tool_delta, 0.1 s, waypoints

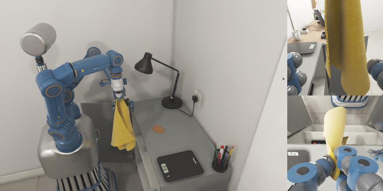R -156 598 947, 0 100 0, -20 0 98, 0, tips 0 -9 117, 15 8 119, -17 7 119. L -158 792 1105, 21 8 -97, -98 0 -21, 82, tips 0 53 116, 15 -51 117, -15 -51 117. Camera 1760, -2 53 85, 100 4 0

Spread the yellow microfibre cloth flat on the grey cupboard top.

R500501501t500511492i499493496m502493497 L500500500500500500501t500500500
